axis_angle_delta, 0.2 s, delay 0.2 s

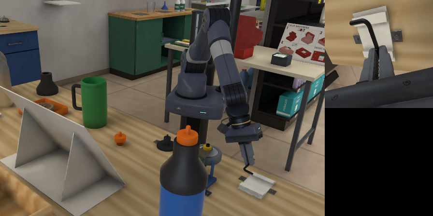R 619 312 872, 21 36 -91, -28 -87 -41, 5. Base. Camera 1564 264 1438, -88 -24 -40, -28 96 5

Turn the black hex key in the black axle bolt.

position: -1.2 -5.8 5.2; rotation: -0.80 -0.24 0.55 29.9; gripper: 0.0
base: 0.0 0.0 0.0
